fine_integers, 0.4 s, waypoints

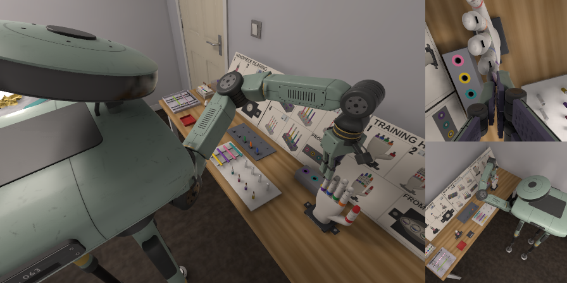R 614 -234 217, 0 1 -100, -92 38 0, 1. Base. Camera 123 -382 723, 40 63 -67, 81 -58 -7
61378,-23399,21694,-17422,26125,83,55,0,0,0

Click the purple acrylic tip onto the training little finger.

61376,-23397,21793,-17425,26120,73,1600,7,1,1
